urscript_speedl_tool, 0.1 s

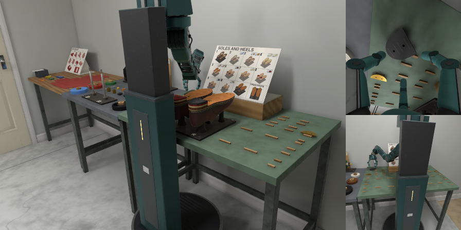R 91 491 1826, -8 99 -10, 58 -3 -82, 90, tips 0 -53 153, 46 27 152, -46 27 152. Base. Camera 553, -2 35 94, 100 6 0

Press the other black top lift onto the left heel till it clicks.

speedl(in_tool([0.000, 0.000, 0.000, 0.00, 0.00, 0.00]), a=5)
rq_move(99)
set_thumb([0.000, 0.000, 0.000])
set_index([0.000, 0.000, 0.000])
set_middle([0.000, 0.000, 0.000])
set_base([0.000, 0.000, 0.00])
